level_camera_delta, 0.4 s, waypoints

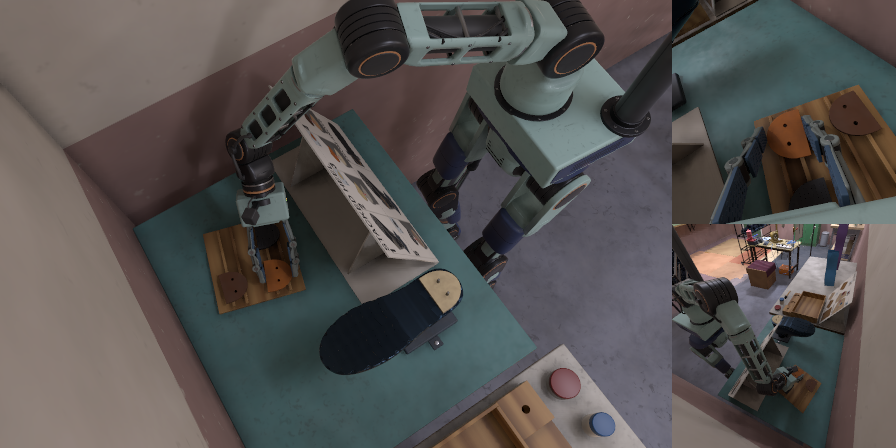R -155 1090 364, 12 76 -64, -98 0 -19, 56. Base. Camera 1130, -3 92 39, 100 3 0

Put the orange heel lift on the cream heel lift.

R500497500500500500490 B500500500
